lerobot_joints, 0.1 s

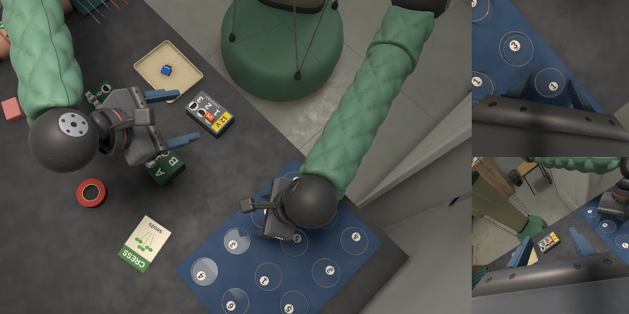R joints 58 27 -59 70 110 -102 96, 820 -98 234, -58 54 -61, 76 63 -17, 72. L joints 36 6 -23 64 36 -90 110, 910 80 15, 1 -32 -95, -100 -3 0, 72. Torso joints 848. Camera 1072 61 881, -30 -7 -95, -24 97 0
{"right_j1.pos": 57.7, "right_j2.pos": 27.5, "right_j3.pos": -59.2, "right_j4.pos": 70.4, "right_j5.pos": 110.3, "right_j6.pos": -101.7, "right_j7.pos": 96.0, "right_grip.pos": 65, "left_j1.pos": 36.3, "left_j2.pos": 6.4, "left_j3.pos": -23.0, "left_j4.pos": 64.5, "left_j5.pos": 35.9, "left_j6.pos": -89.6, "left_j7.pos": 110.5, "left_grip.pos": 65, "t1.pos": 847.6}

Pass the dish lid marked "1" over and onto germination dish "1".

{"right_j1.pos": 57.7, "right_j2.pos": 27.5, "right_j3.pos": -59.2, "right_j4.pos": 70.4, "right_j5.pos": 110.3, "right_j6.pos": -101.7, "right_j7.pos": 96.0, "right_grip.pos": 65, "left_j1.pos": 36.3, "left_j2.pos": 6.4, "left_j3.pos": -23.0, "left_j4.pos": 64.4, "left_j5.pos": 35.9, "left_j6.pos": -89.6, "left_j7.pos": 110.5, "left_grip.pos": 50, "t1.pos": 847.6}
